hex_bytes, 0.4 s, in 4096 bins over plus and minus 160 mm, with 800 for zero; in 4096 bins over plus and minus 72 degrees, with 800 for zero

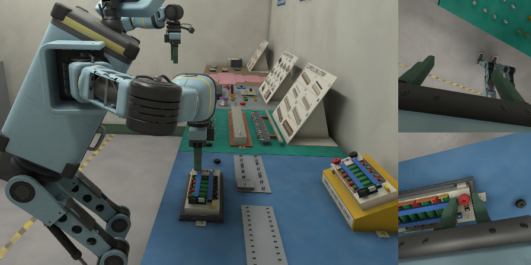R 4 404 903, 0 100 0, 4 0 100, 29. L -113 185 1603, 0 100 0, 16 0 -99, 110. Base. Camera 1257, 1 32 95, 100 -2 0

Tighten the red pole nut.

8057FF8038018052E8BB6800800800800800800000800800800
